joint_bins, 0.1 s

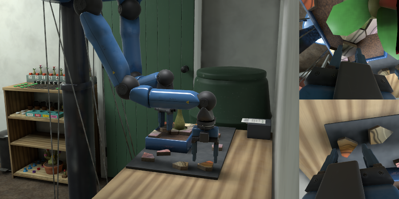R joints 2 21 70 0 -90 84, 561 -234 52, 0 0 -100, -100 -7 0, 69. L joints -42 0 106 0 -106 105, 341 -20 101, 0 0 -100, 89 -46 0, 38. Torso joints 772. Base. Camera 782 -1490 546, -32 92 -20, 94 33 -1

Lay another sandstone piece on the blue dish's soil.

128 128 124 128 131 128 188 129 128 125 128 131 127 77 128 128 128 128
